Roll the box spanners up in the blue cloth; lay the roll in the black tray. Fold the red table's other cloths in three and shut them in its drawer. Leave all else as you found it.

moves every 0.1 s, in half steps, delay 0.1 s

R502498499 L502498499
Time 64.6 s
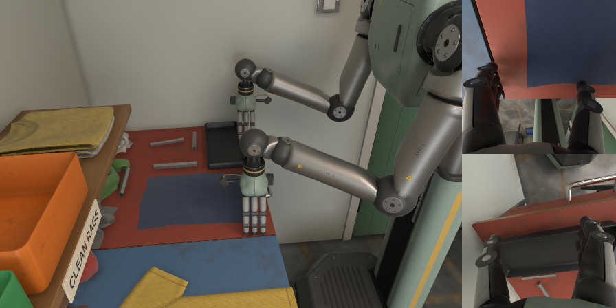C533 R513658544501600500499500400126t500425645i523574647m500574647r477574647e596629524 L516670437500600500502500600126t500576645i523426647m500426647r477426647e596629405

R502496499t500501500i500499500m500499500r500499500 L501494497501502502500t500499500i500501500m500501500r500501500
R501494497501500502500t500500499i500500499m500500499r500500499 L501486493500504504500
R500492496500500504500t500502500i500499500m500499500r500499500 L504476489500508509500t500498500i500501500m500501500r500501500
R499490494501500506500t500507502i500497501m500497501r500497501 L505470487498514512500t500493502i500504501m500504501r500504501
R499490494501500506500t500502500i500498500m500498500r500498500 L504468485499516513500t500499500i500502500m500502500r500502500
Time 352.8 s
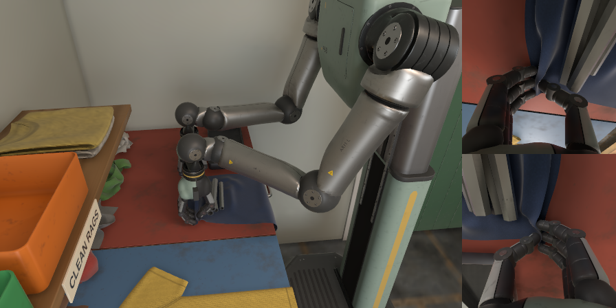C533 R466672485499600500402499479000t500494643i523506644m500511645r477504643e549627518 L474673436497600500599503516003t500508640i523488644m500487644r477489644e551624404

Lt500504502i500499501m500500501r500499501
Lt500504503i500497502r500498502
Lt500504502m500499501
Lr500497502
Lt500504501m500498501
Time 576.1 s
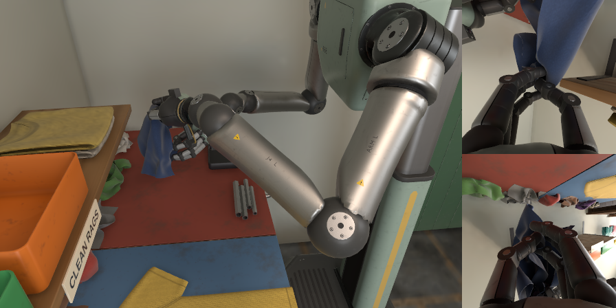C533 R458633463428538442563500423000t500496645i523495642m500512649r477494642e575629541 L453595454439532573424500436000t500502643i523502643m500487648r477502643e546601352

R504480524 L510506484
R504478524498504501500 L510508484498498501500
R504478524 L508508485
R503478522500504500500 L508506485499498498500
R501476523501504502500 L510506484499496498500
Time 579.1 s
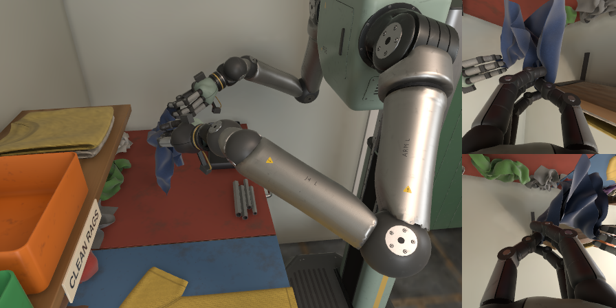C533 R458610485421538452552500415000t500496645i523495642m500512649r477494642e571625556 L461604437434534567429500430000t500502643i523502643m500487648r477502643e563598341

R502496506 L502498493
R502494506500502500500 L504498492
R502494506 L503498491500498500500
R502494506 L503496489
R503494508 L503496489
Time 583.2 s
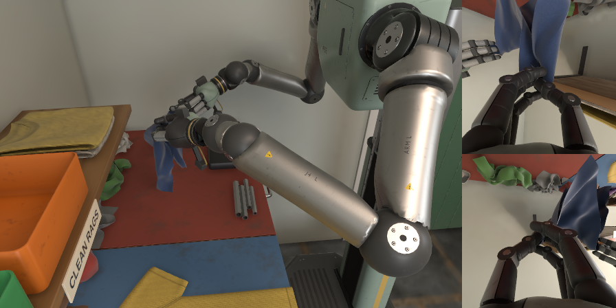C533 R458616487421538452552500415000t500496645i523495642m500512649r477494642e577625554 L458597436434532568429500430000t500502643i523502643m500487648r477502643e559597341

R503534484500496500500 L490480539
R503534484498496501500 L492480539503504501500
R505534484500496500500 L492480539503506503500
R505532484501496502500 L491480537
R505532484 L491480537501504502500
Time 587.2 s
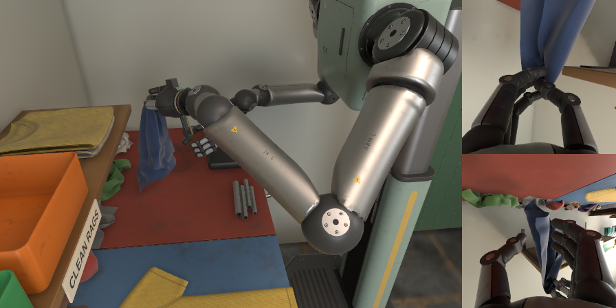C533 R469638480426538444561500420044t500469645i523531647m500531647r477530646e591625552 L452588456438528574423500436000t500502643i523502643m500487648r477502643e543600353

Rt500495500
hold
hold
hold
hold
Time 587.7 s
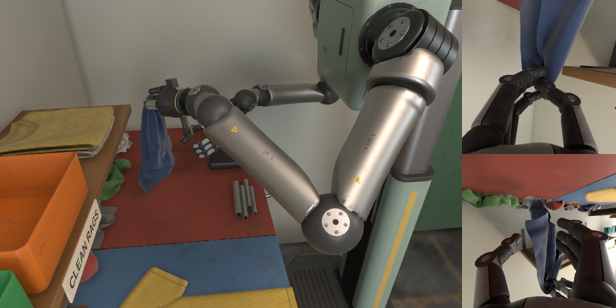C533 R468638480426538444561500420059t500461645i523538647m500538646r477538646e591625552 L452588456439528574423500436000t500502643i523502643m500487648r477502643e543600353

hold
hold
hold
hold
hold
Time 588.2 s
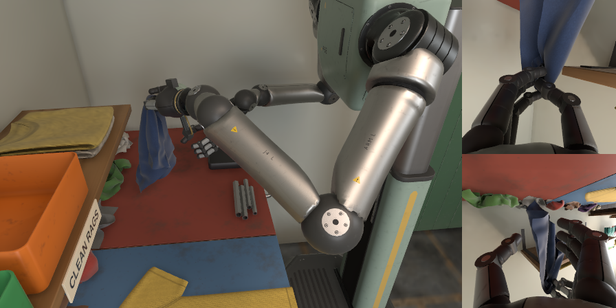C533 R468638480426538444561500420059t500461645i523538647m500538646r477538646e591625552 L452588456439528574423500436000t500502643i523502643m500487648r477502643e543600353

hold
hold
hold
hold
hold
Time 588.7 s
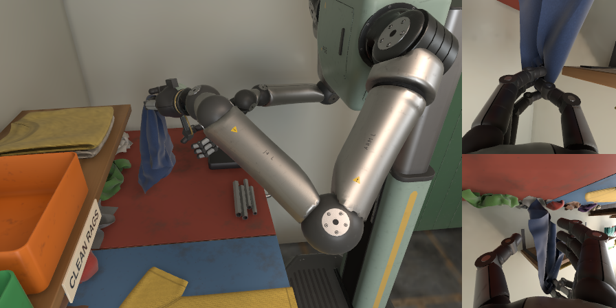C533 R468638480426538444561500420059t500461645i523538647m500538646r477538646e591625552 L452588456439528574423500436000t500502643i523502643m500487648r477502643e543600353

hold
hold
hold
hold
hold
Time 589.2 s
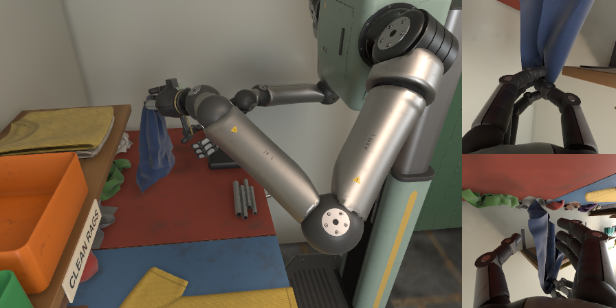C533 R468638480426538444561500420059t500461645i523538647m500538646r477538646e591625552 L452588456439528574423500436000t500502643i523502643m500487648r477502643e543600353

hold
hold
hold
hold
hold
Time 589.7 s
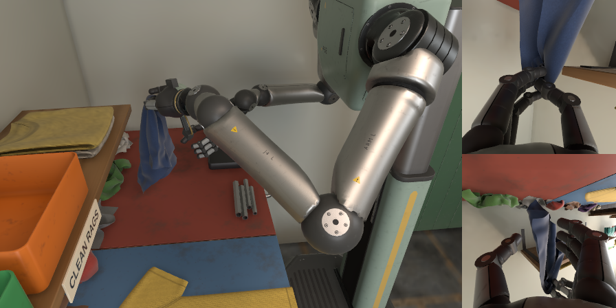C533 R468638480426538444561500420059t500461645i523538647m500538646r477538646e591625552 L452588456439528574423500436000t500502643i523502643m500487648r477502643e543600353

hold
hold
hold
hold
hold
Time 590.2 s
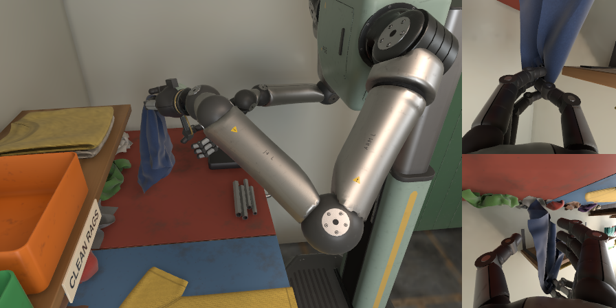C533 R468638480426538444561500420059t500461645i523538647m500538646r477538646e591625552 L452588456439528574423500436000t500502643i523502643m500487648r477502643e543600353

hold
hold
hold
hold
hold
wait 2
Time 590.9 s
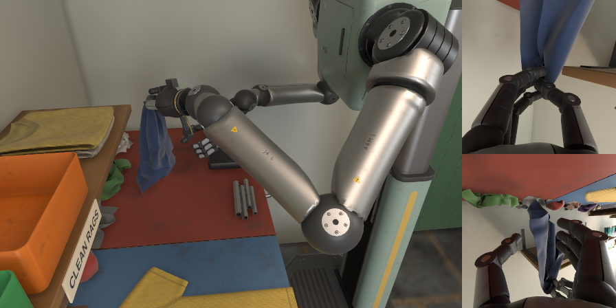C533 R468638480426538444561500420059t500461645i523538647m500538646r477538646e591625552 L452588456439528574423500436000t500502643i523502643m500487648r477502643e543600353

hold
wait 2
R504498499 L501498502501496502500
R506496500 L501498504501492502500
R506494500 L500498506500486500500
R506494500 L501498508500480500500
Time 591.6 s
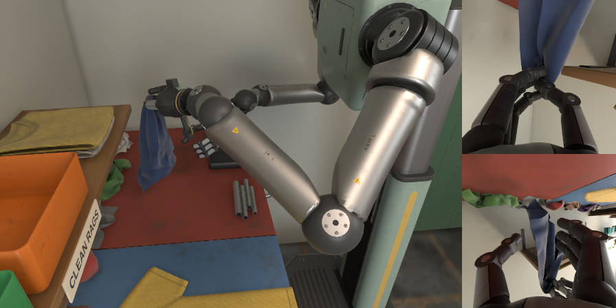C533 R469638480426538444561500420059t500461645i523538647m500538646r477538646e592625552 L452588456435527571426500433000t500502643i523502643m500487648r477502643e543601354

R506494500 L499498511501476502500
R508492499 L499500511501474502500
R509492501 L497498511501474502500
R508492499 L497498511501474502500
R508492499 L497498511501474502500
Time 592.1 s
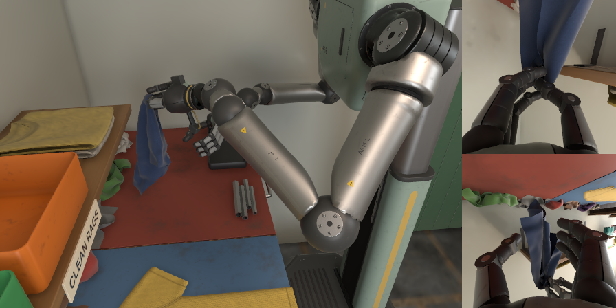C533 R470636480426538444561500420059t500461645i523538647m500538646r477538646e593624552 L450588458422526557441500419000t500502643i523503643m500487648r477502643e544607361

R508492499 L499498511501474502500
R508492499 L499496511501474502500e505528547
R508492499 L497496511501474504500e491518543
R508494499 L497498509501476502500e474502536
R506494500 L498498507499476503500e456488532
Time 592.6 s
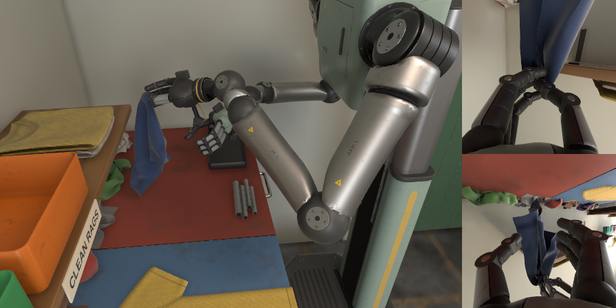C533 R472635480426538444561500420059t500461645i523538647m500538646r477538646e594624553 L449588461411525537461500408000t500502643i523503643m500487648r477502643e545614372

R506494498 L498496507499476503500e449486549
R506494500 L498498507501476502500e454494570
R506494500 L498498507501480502500
R506494500 L497498505499484503500
hold
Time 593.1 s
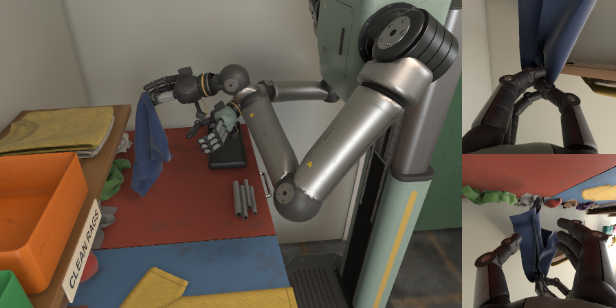C533 R473633480426538444561500420059t500461645i523538647m500538646r477538646e595624553 L448588463405524518481500402000t500501643i523503643m500487649r477502643e532611388

hold
R503498497 L501498497500498500500
hold
hold
hold
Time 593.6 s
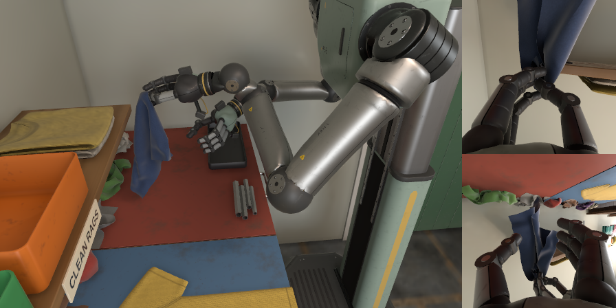C533 R474633480426538444561500420059t500461645i523538647m500538646r477538646e595623553 L447588463404524515484499401000t500501643i523503643m500487649r477502643e532611390

hold
hold
R501498497 L503496497
hold
L503498497
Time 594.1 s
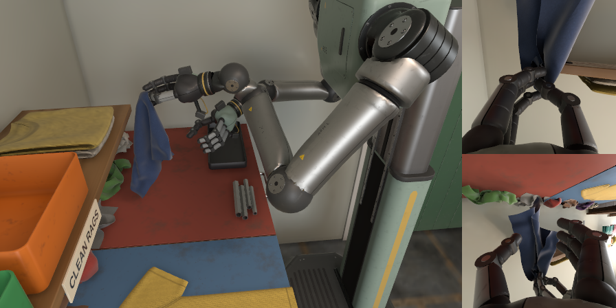C533 R474633480426538444561500420059t500461645i523538647m500538646r477538646e595623553 L447588463404524515484499401000t500501643i523503643m500487649r477502643e531611390

hold
hold
hold
hold
hold
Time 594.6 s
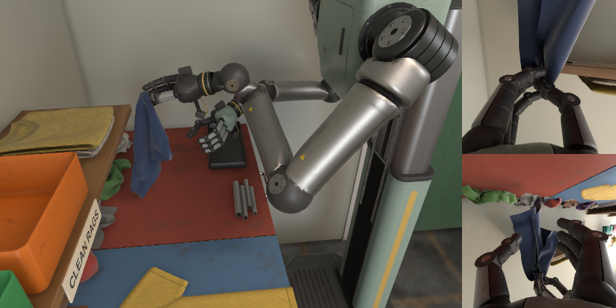C533 R474633480426538444561500420059t500461645i523538647m500538646r477538646e595624553 L447588462404524515484499401000t500501643i523503643m500487649r477502643e532611390

hold
hold
hold
hold
hold
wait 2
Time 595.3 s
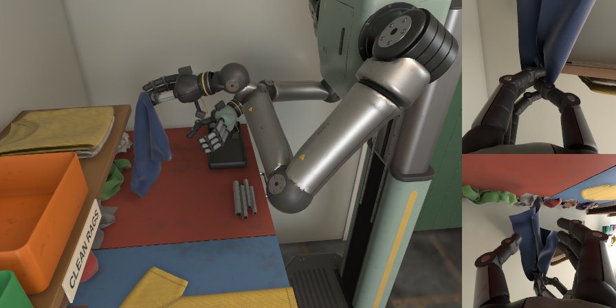C533 R474633480426538444561500420059t500461645i523538647m500538646r477538646e595624553 L447588462404524515484499401000t500501643i523503643m500487649r477502643e532611390

hold
hold
hold
hold
hold
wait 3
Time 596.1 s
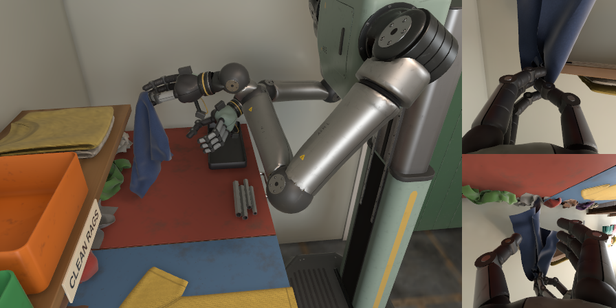C533 R474633480426538444561500420059t500461645i523538647m500538646r477538646e595624553 L447588462404524515484499401000t500501643i523503643m500487649r477502643e532611390

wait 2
R498496494500498500500i500499500m500499500r500499500
R494494489498494501500t500502500i500498500m500498500
R491494486499490503500t500503500m500499500
R489492485501488502500t500508499i500496500m500496500r500496500
R487490481500488500500t500503500i500497500m500497500r500497500
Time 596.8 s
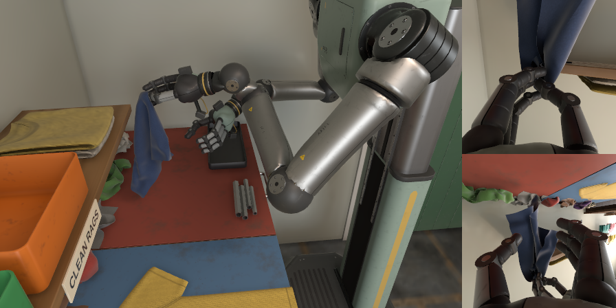C533 R472632478428537441564500423057t500462645i523537647m500537646r477537646e591624554 L447588462404524515484499401000t500501643i523503643m500487649r477502643e532611390

R487490479498486501500t500503500i500498500m500498500r500499500
R487488479498486501500t500508499i500495500m500495500r500496500
R487488479501486502500t500503500i500497500m500497500r500497500
R485490480501486502500i500496500m500496500r500495500
R485488480498486501500t500503500r500498500
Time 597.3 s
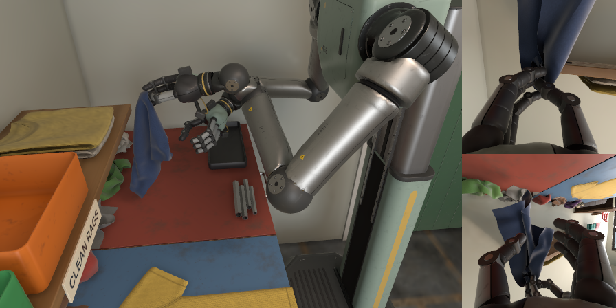C533 R468630473436536432573500431045t500469644i523532647m500532647r477533646e579624557 L447588462404524515484499401000t500501643i523503643m500487649r477502643e532611390

R485488480498486501500t500509498i500495499m500495499r500496499e451500499
R487490481500486500500t500502500i500497500m500497500r500498500e453500497
R487490481501486502500t500501500i500496500m500496500r500495500
R488490483499486503500t500500501i500499500m500499500r500499500
R491490486498490501500t500507499i500496500m500497500r500497500
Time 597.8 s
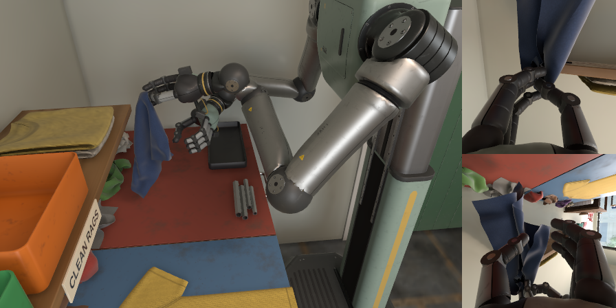C533 R464627468445535424581500441037t500473644i523528647m500528646r477529646e567624557 L447588462404524515484499401000t500501643i523503643m500487649r477502643e531611390

R494494489500494500500t500500501i500498500
R497496492t500502500
R501498496500498500500t500497501r500498500
hold
hold
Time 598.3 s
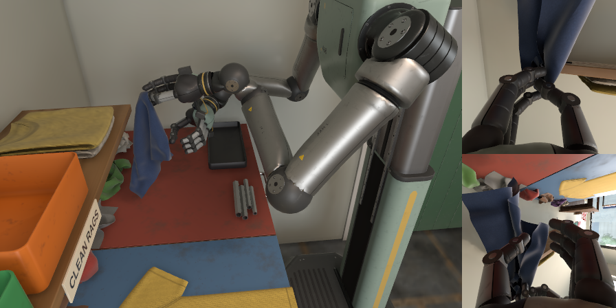C533 R462626465449534421584500446032t500475645i523525647m500525646r477526646e562623557 L447588462404524515484499401000t500501643i523503643m500487649r477502643e531611390

hold
hold
hold
hold
hold
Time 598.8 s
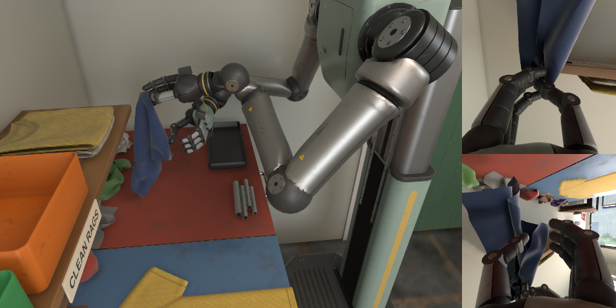C533 R462626465449534421584500446034t500474645i523525647m500525646r477525646e562623557 L447588462404524515484499401000t500501643i523503643m500487649r477502643e531611390

hold
hold
hold
hold
hold
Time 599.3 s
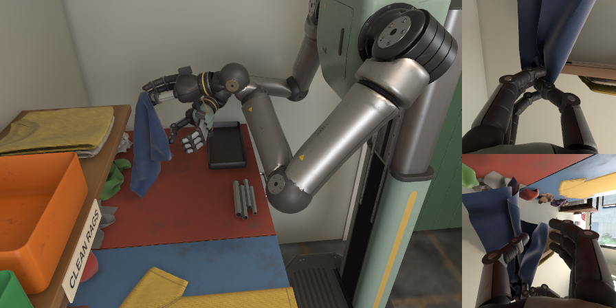C533 R462626465449534421584500446034t500474645i523525647m500525646r477525646e562623557 L447588462404524515484499401000t500501643i523503643m500487649r477502643e531611390

hold
R501498496
R499500492
R497502491500498500500
R496502489t500501500i500499500m500499500
R494502487500496500500
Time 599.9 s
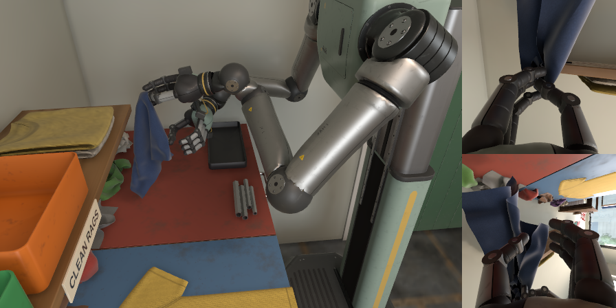C533 R461626464450534420585500447034t500474645i523525647m500525646r477525646e561623556 L447588462404524515484499401000t500501643i523503643m500487649r477502643e531611390

R494504487
R493504485500496500500r500499500
R495502485
R496502487502498499500t500503499i500499500r500500501
R494502487502496499500t500501500m500499500r500500501
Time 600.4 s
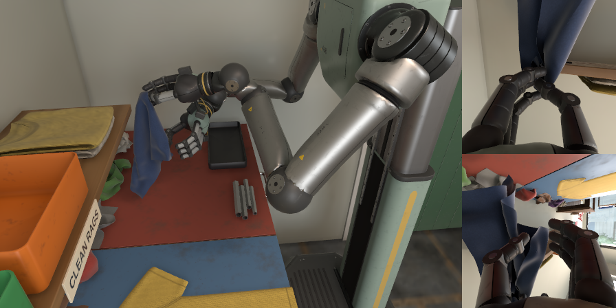C533 R459628460453534419586500450032t500475645i523524646m500524646r477524646e556623554 L447588462404524515484499401000t500501643i523503643m500487649r477502643e531611390

R493502485500496500500t500502499
R496504487t500500501r500498500
R497502491501498502500
R497500492t500499500
hold
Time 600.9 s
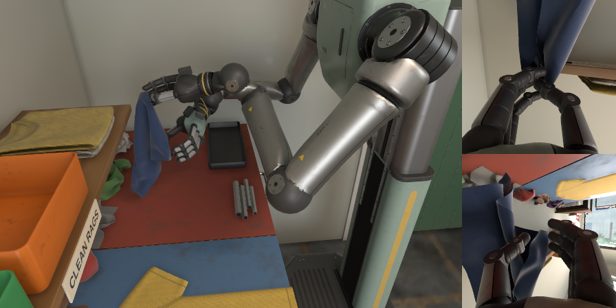C533 R457629457455534418588500452030t500475645i523523646m500523646r477523647e554623552 L447588462404524515484499401000t500501643i523503643m500487649r477502643e531611390

hold
hold
hold
hold
hold
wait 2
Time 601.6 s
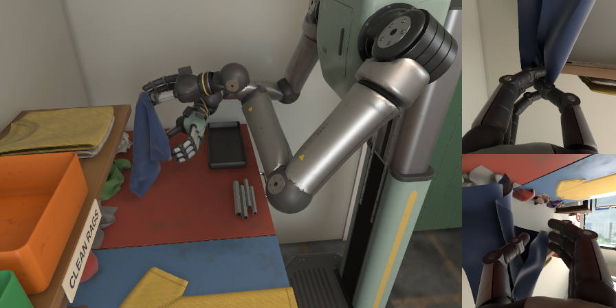C533 R457629457455534418588500452030t500475645i523523646m500523646r477523647e553623552 L447588462404524515484499401000t500501643i523503643m500487649r477502643e531611390

Rt500501500i500498500m500499500r500497499
Ri500499500m500500501r500498499
Rt500507498i500497499m500497499r500496499
Rt500502500i500498500m500498500r500499500
Rt500504499i500497500m500497500r500498500
Rt500509497i500494499m500495499r500495499
Rt500501501i500498501m500498501r500498501
Rt500499501i500501500m500500501r500501500
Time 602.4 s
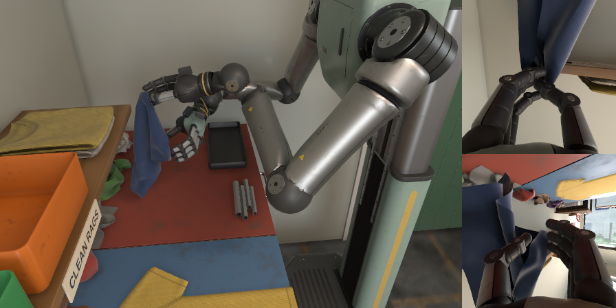C533 R457629457455534418588500452022t500480643i523519646m500520646r477519646e553623552 L447588462404524515484499401000t500501643i523503643m500487649r477502643e531611390

Rt500503500i500498500m500497500r500498500
Rt500499501i500499500m500499500r500499500
R502500499t500504499i500497500m500497499r500497500
Rt500499501i500500501m500499500r500500501
R502498499499500498500t500500501i500499500r500500501
Rt500506498i500496499m500496499r500497499
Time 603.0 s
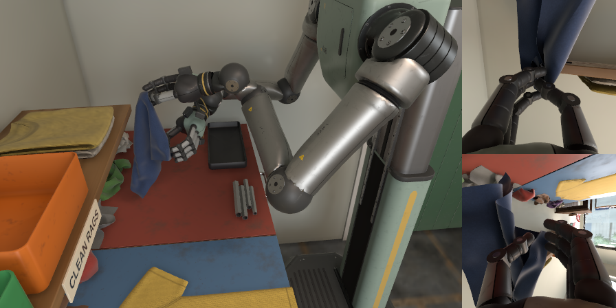C533 R457629457455534418588500452016t500482644i523517647m500517646r477517647e553623552 L447588462404524515484499401000t500501643i523503643m500487649r477502643e531611390

Rt500500501i500499500m500499500r500499500
Rt500502499i500498499m500499499r500497499
Rt500507498i500496499m500496499r500495499
R504500499t500514494i500492497m500493497r500492497
Rt500514494m500493498r500492497
Ri500494498m500494498r500494498
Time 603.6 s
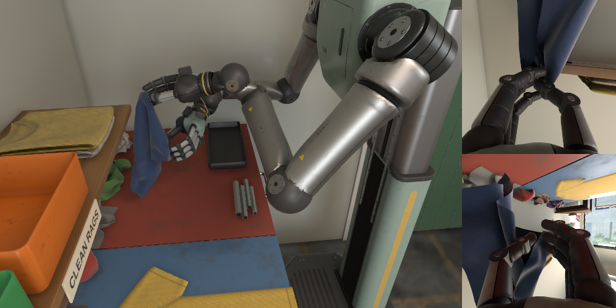C533 R457629457455534418588499452005t500489642i523512645m500512645r477511645e553623552 L447588462404524515484499401000t500501643i523503643m500487649r477502643e531611390

Ri500496499m500495499r500496499
Rt500505498
Rt500505498i500498500m500494499r500498500
hold
Rt500506498i500499500m500493498r500498500
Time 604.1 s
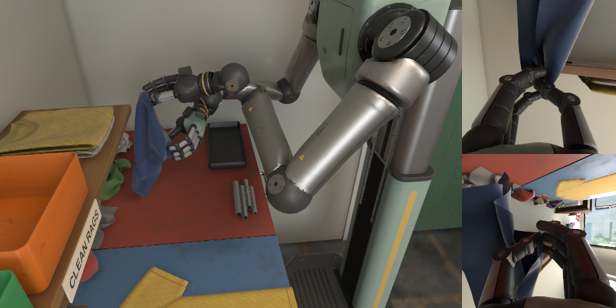C533 R457629457455534418588499452000t500495640i523505643m500511645r477505643e553623552 L447588462404524515484499401000t500501643i523503643m500487649r477502643e531611390

Ri500498500
Rt500506498m500492498
Rr500498500
Rt500507497i500498500m500491497
Rr500498500
Rm500490497
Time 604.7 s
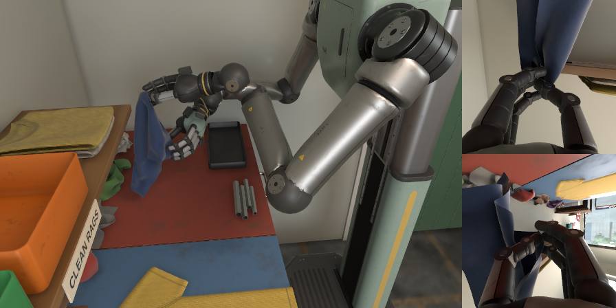C533 R457629457455534418588499452000t500496641i523502643m500511646r477502643e553623552 L447588462404524515484499401000t500501643i523503643m500487649r477502643e531611390

Rt500507497i500499500
Ri500499500r500499500
Rt500508497
Ri500499500m500489496r500499500
Rt500508496i500499500r500498500
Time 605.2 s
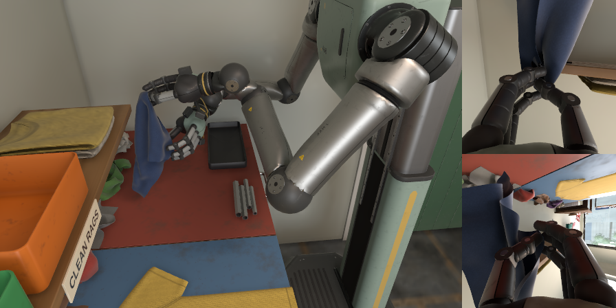C533 R457629457455534418588499452000t500497641i523501643m500512647r477501643e553623552 L447588462404524515484499401000t500501643i523503643m500487649r477502643e531611390

Rt500508496i500498500m500488496
hold
Rt500509496m500487496
Rr500499500
Rm500487495
Ri500499500m500486495r500498500
Rt500509495r500498499
Ri500498500
Rt500510495
hold
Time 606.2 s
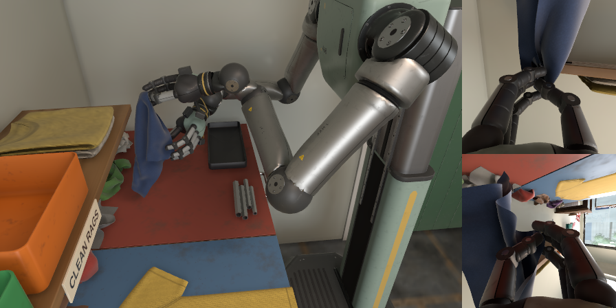C533 R457629457455534418588499452000t500498642i523498643m500512648r477497643e553623552 L447588462404524515484499401000t500501643i523503643m500487649r477502643e531611390

hold
R501494504501500504500m500485494 L504498494499502503500
R503488508503500508500 L507498489495504504500
R504482513504502513500r500499500 L510498484491508505500
R504478518506504519500 L510498480485512507500
R504474520506506523500 L511498477482514508500
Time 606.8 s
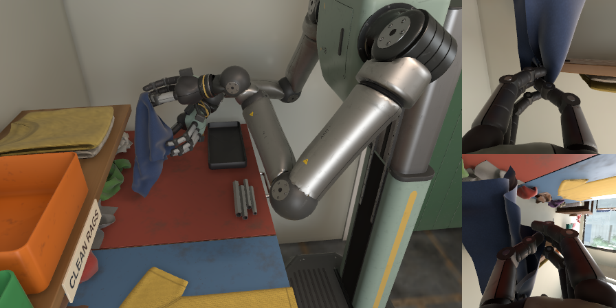C533 R457626460451533419587509451000t500499642i523497643m500512648r477497643e556623554 L448588459404522519479492403000t500501643i523503643m500487649r477502643e534611381

R502472520506506525500 L511498475482516508500
R503472522507504527500t500509495 L513500475482518508500
R504472524507504527500 L513500475480518509500
R504470524506506525500e527502506 L513500475480518511500
R504470524508506525500e526502502 L511498475480518511500
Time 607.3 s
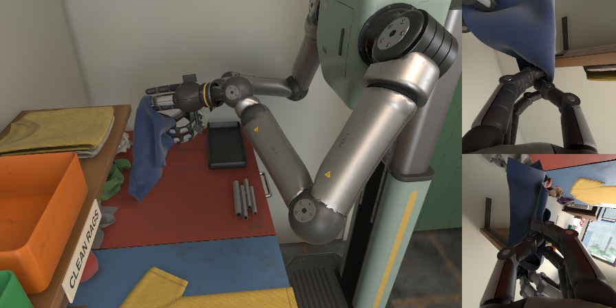C533 R457620466441525423580530449000t500499642i523497643m500512648r477497643e562623558 L450588454406519529467474409000t500501643i523503643m500487649r477502643e540607365

R504468520508506525500 L510500473480518509500
R503466516509504522500 L510498473482516508500
R503466516511504520500 L513500475482516508500
R503466516513506519500 L511500475480516509500
R504464513513506521500 L513498477478514511500i500501499
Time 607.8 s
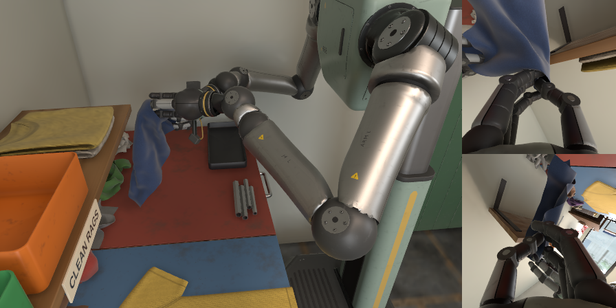C533 R457610471432519429568553449000t500500641i523497643m500512648r477497643e567622560 L453588447410517541456453423000t500501643i523502644m500487649r477502643e547595346

R506464513511504522500 L515498476480512515500
R506464513511504520500 L515500476480510515500
R505464515511506520500 L515500476480508515500
R503464516513506519500 L517500475478506516500
R505464515513504519500 L517500475478506518500
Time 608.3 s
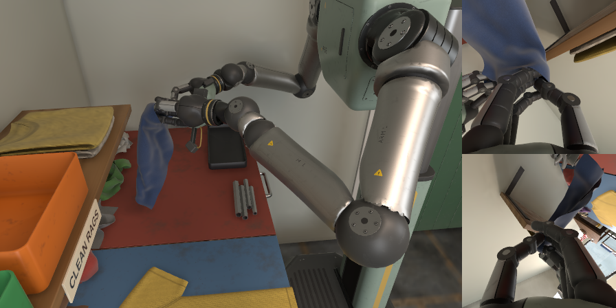C533 R458601474427514433556568453000t500500641i523497643m500512648r477502646e569622561 L457588441412514546457436436000t500501643i523500644m500487649r477502643e552590339

R505462515511504522500r500493496 L515500474478506518500
R504464518511506522500 L514500472478506516500
R504466518511506520500 L512500473478506516500
R504468518510504518500r500487494 L512500473480506515500
R502470518507504515500 L509500476483504512500
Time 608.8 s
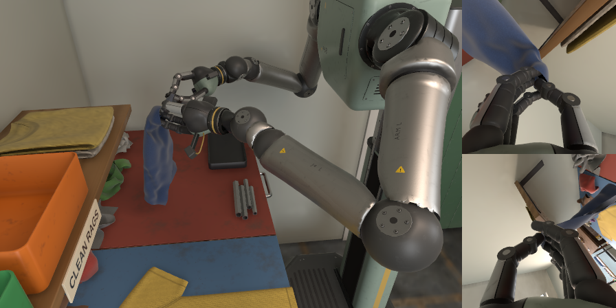C533 R459592477422508438539583461000t500500641i523497643m500512648r477512650e570622562 L461588436414509551465418455000t500501643i523496646m500486649r477502643e560584332

R502474518506504511500 L507502477486500509500
R501484516503502508500 L504502480489498506500
R501490515
hold
hold
